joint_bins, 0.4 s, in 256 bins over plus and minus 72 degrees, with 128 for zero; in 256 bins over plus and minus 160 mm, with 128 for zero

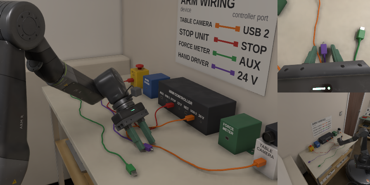R joints 5 25 99 -43 72 122, 445 -225 21, -19 -64 -74, -96 28 0, 40. Torso joints 185. Base. Camera -271 -520 473, 86 38 -35, 41 -91 0

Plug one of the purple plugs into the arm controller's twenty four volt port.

128 128 128 128 128 128 0 128 128 128 128
